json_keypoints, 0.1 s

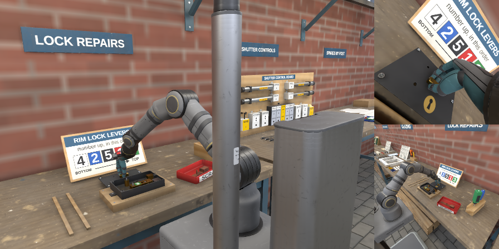R 639 101 916, 0 0 -100, 100 1 0, 9, tips 13 29 104, 20 50 105, 5 50 105. Base. Camera -392 490 1352, 79 -58 -20, -59 -81 -3
{"arm": {"points": [638.8, 100.5, 1035.8, 624.7, 100.5, 915.7, 653.3, 100.6, 915.8], "thumb": [12.7, 28.8, 104.0], "index": [20.0, 50.1, 105.1], "middle": [5.5, 50.1, 104.9]}, "base": [0.0, 0.0, 0.000]}

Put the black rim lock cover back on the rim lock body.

{"arm": {"points": [638.9, 100.1, 1043.3, 629.1, 100.2, 923.3, 649.1, 100.2, 923.3], "thumb": [14.7, 47.5, 96.8], "index": [18.6, 40.2, 102.0], "middle": [5.0, 41.1, 101.0]}, "base": [0.0, -0.1, 0.000]}
